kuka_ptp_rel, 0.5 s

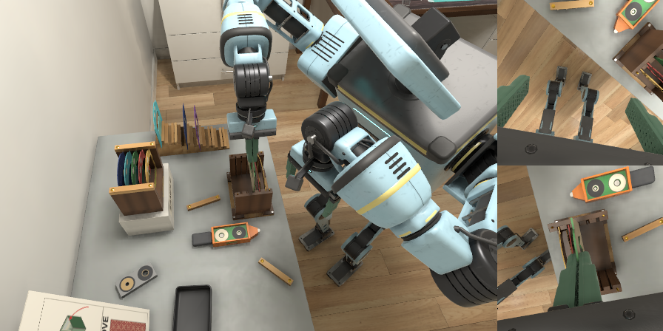R joints -13 140 55 117 -58 61 -1, 452 -147 218, 11 22 -97, 89 -46 0, 1. L joints 134 17 -77 100 108 -104 86, 429 31 259, 0 0 -100, 0 -100 0, 110. Torso joints 380. Base. Camera 760 246 860, -36 -47 -81, -81 59 1

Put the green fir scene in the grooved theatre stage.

R: PTP_REL {A1 -4.40, A2 -3.74, A3 -0.58, A4 4.23, A5 -7.27, A6 -5.02, A7 2.74}
R: GRIP(0.0)
L: PTP_REL {A1 -0.12, A2 0.09, A3 -0.05, A4 0.08, A5 -0.06, A6 0.07, A7 -0.04}
